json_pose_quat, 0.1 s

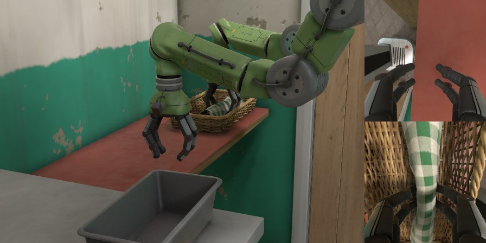R 419 -359 26, 0 0 -100, -100 4 0, 33, tips 19 -23 147, 18 26 146, -18 25 146, -18 -24 147. L 371 144 58, 0 0 -100, 100 6 0, 42, tips 18 29 147, 18 -29 147, -18 -29 147, -18 29 147. Base. Camera -115 1181 452, 39 -88 -27, -92 -40 -2
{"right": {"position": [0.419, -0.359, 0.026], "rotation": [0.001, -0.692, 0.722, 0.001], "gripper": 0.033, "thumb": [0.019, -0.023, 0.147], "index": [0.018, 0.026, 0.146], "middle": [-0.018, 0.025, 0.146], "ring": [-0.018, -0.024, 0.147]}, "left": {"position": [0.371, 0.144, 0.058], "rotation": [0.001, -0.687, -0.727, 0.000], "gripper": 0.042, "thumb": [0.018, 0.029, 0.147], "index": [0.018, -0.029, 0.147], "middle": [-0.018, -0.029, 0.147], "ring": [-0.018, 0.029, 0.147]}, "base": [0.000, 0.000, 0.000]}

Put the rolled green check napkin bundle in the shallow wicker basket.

{"right": {"position": [0.421, -0.359, 0.025], "gripper": 0.019, "thumb": [0.019, -0.018, 0.145], "index": [0.018, 0.021, 0.145], "middle": [-0.018, 0.018, 0.145], "ring": [-0.018, -0.017, 0.145]}, "left": {"index": [0.018, -0.030, 0.147], "middle": [-0.018, -0.030, 0.147]}}
